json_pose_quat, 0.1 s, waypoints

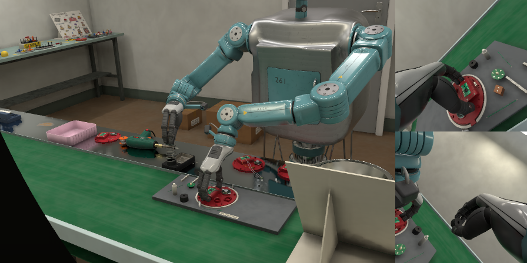R 594 -176 167, 55 24 -80, 72 35 60, 15, tips 15 30 124, 24 62 126, 7 59 125. L 580 -33 31, -1 0 -100, -99 -13 1, 62, tips 15 -10 124, 24 -86 125, 7 -86 125. Base. Camera 1399 627 624, -71 -61 -36, -63 77 -6
{"right": {"position": [0.594, -0.176, 0.167], "rotation": [0.178, 0.505, 0.803, 0.262], "gripper": 0.015, "thumb": [0.015, 0.030, 0.124], "index": [0.024, 0.062, 0.126], "middle": [0.007, 0.059, 0.125]}, "left": {"position": [0.580, -0.033, 0.031], "rotation": [0.003, 0.750, -0.661, -0.006], "gripper": 0.062, "thumb": [0.015, -0.010, 0.124], "index": [0.024, -0.086, 0.125], "middle": [0.007, -0.086, 0.125]}, "base": [0.000, 0.000, 0.000]}

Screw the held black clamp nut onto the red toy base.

{"right": {"position": [0.613, -0.123, 0.127], "rotation": [0.114, 0.431, 0.879, 0.171], "gripper": 0.001, "thumb": [0.016, 0.049, 0.118], "index": [0.022, 0.052, 0.122], "middle": [0.006, 0.049, 0.120]}, "left": {"position": [0.583, -0.011, 0.053], "rotation": [-0.028, 0.733, -0.679, 0.035], "gripper": 0.061, "thumb": [0.015, -0.009, 0.124], "index": [0.024, -0.085, 0.125], "middle": [0.007, -0.085, 0.125]}}
